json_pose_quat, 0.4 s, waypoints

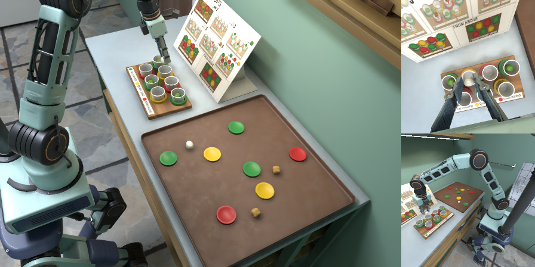R 513 348 128, 21 -1 -98, -4 -100 0, 30. Base. Camera 135 -652 918, 31 57 -76, 89 -45 4
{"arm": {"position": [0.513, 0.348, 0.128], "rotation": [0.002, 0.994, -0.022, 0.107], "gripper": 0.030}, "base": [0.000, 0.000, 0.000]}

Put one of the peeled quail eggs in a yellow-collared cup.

{"arm": {"position": [0.513, 0.347, 0.119], "rotation": [0.001, 0.994, -0.021, 0.107], "gripper": 0.027}}
